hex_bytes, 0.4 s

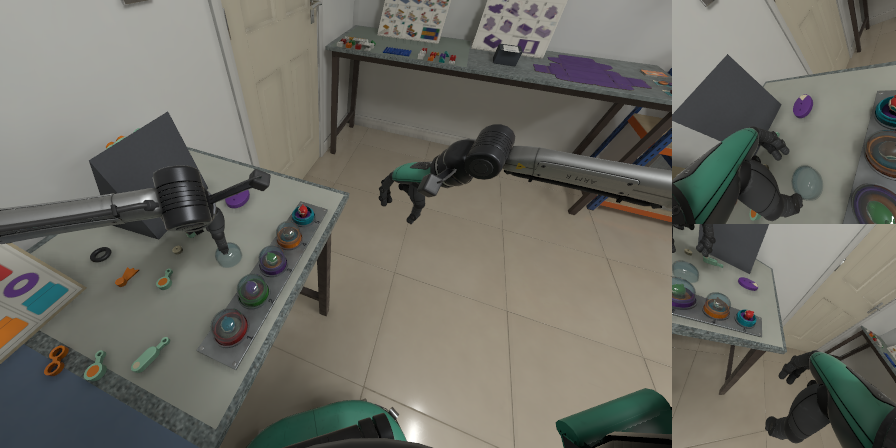R 151 400 393, -1 100 0, -62 0 78, 55, tips 15 12 125, 24 82 126, 6 82 125, -10 40 66, -21 39 60. L -225 414 319, -1 100 0, 55 0 -83, 56, tips 15 -11 124, 24 -83 126, 6 -82 125, -10 -40 66, -21 -39 60. Base. Head -14 42. Camera 488, 2 76 65, 100 -3 0

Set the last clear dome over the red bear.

8008008008008008006CD80080080080080080080080080080080080080080080081582D90E8008008005127FC8448008007BC8008017BB800800800800800800800800800800800800
